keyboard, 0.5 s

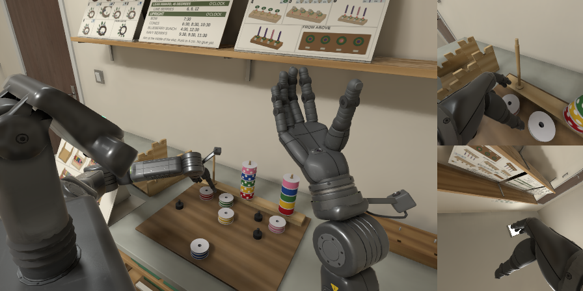R 146 72 362, -10 -99 2, -27 5 96, 96, tips 15 -12 123, 21 106 124, 4 106 125, -13 107 122, -28 104 102. L -25 607 903, 43 88 18, 40 0 -92, 93, tips 15 7 124, 24 -100 125, 7 -101 125, -10 -41 66, -22 -39 59. Base. Camera 692, 1 43 90, 100 -2 0

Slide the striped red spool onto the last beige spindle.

L> a10 f6 w4 q3 x1
